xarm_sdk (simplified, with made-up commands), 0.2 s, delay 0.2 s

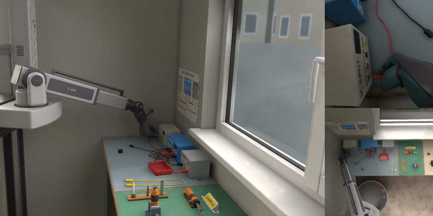R 609 509 35, 54 66 -52, -4 -60 -80, 0, tips 15 38 122, 16 60 122, 7 33 71, -8 29 64, -17 31 57. Base. Camera 857 -1565 678, -10 97 -22, 99 11 4
arm.set_servo_cartesian([608.6, 509.3, 35.4, -123.3, -17.1, -28.1])
arm.set_gripper_position(0)
arm.move_thumb(15.1, 37.5, 122.3)
arm.move_index(16.3, 60.4, 122.0)
arm.move_middle(6.6, 32.9, 71.1)
arm.move_ring(-7.6, 28.6, 63.9)
arm.move_little(-17.1, 30.8, 56.7)
base.move(0.0, 0.0, 0.0)

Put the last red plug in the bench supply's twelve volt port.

arm.set_servo_cartesian([611.2, 510.2, 35.4, -123.3, -17.1, -28.1])
arm.move_thumb(15.9, 48.3, 118.5)
arm.move_index(17.5, 51.6, 119.8)
arm.move_middle(6.5, 32.9, 70.6)
arm.move_ring(-8.7, 29.0, 63.3)
arm.move_little(-16.8, 30.9, 57.2)
